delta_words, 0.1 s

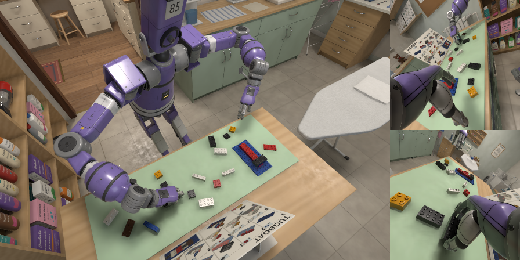R -134 828 271, 0 100 0, 90 0 43, 58, tips 15 7 124, 23 80 125, 6 80 125, -10 40 59. L 229 729 698, 0 100 0, 39 0 92, 88, tips 15 5 125, 23 -98 126, 6 -98 125, -10 -40 66. Base. Camera 1729, -3 79 62, 100 3 0

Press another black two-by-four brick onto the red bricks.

R right 26 up 18 away 14 ccw 1 close 14t502532495i499483497m500485496r500500499 L right 0 close 1t500500500i500501500m500500500r500500499
